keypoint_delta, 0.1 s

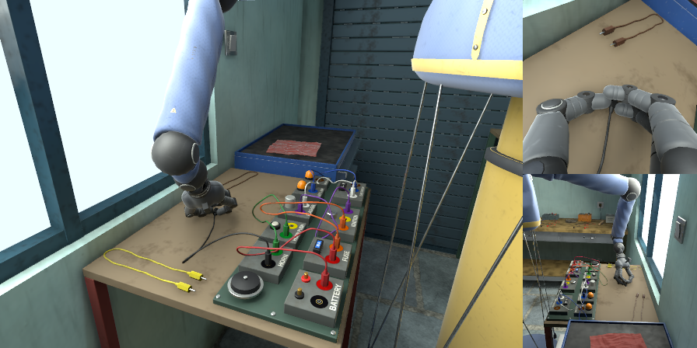R -143 440 838, 6 72 69, 95 -25 17, 0, tips 0 -10 157, 15 0 156, -15 19 161. Base. Camera 453, 0 36 93, 100 -1 0

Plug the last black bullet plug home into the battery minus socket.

R501497500500500501500500501t500518488i500491494m500478489 B500500500
